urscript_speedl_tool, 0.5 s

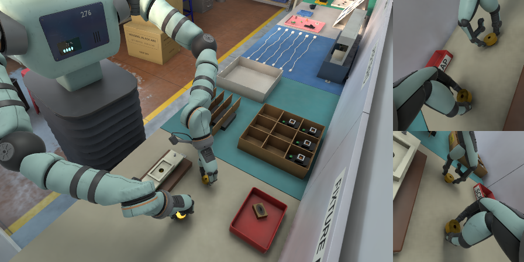R -22 638 304, 0 100 1, 93 -1 37, 12, tips 13 22 104, 13 57 105, 5 36 61. L 53 639 423, 0 100 0, -52 0 85, 12, tips 13 -22 104, 12 -56 105, 5 -36 61. Base. Camera 657, 2 71 71, 100 -3 0

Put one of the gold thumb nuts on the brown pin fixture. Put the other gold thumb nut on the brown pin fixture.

speedl(in_tool([0.002, -0.001, -0.066, 0.00, 0.00, 0.00]), a=5) # right
rq_move(255) # right
set_thumb([0.000, 0.002, -0.001]) # right
set_index([0.000, -0.003, -0.001]) # right
set_middle([0.000, 0.000, -0.007]) # right
speedl(in_tool([0.001, 0.000, -0.062, 0.00, 0.00, 0.00]), a=5) # left
rq_move(255) # left
set_thumb([0.002, -0.003, -0.001]) # left
set_index([0.001, 0.002, -0.001]) # left
set_middle([0.000, 0.000, -0.007]) # left
set_base([0.000, 0.000, 0.000])
